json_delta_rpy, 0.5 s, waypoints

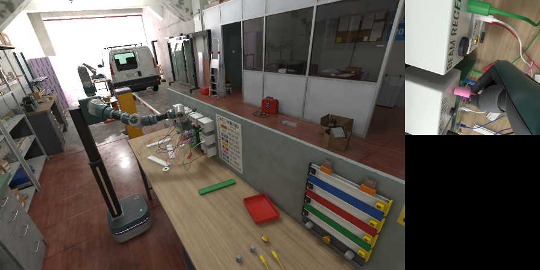R 670 -469 1157, 50 77 -39, -1 -45 -89, 0, tips 12 44 125, 16 52 126, 6 45 63, -10 42 57, -22 42 51. Base. Camera 88 -1814 1763, 40 80 -44, 86 -49 -11

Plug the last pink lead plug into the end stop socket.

{"arm": {"position": {"x": 8.8, "y": 4.3, "z": 1.4}, "rotation": {"roll": -0.3, "pitch": -0.3, "yaw": 0.5}, "thumb": {"thumb_x": 4.7, "thumb_y": 19.1, "thumb_z": -7.9}, "index": {"index_x": 4.1, "index_y": -20.8, "index_z": -9.2}, "middle": {"middle_x": 0.0, "middle_y": 0.0, "middle_z": -0.3}, "ring": {"ring_x": -0.3, "ring_y": 0.2, "ring_z": -0.2}, "little": {"little_x": 0.5, "little_y": -0.4, "little_z": 0.2}}, "base": {"forward": 0.1, "left": 0.0, "turn_left": 0.0}}
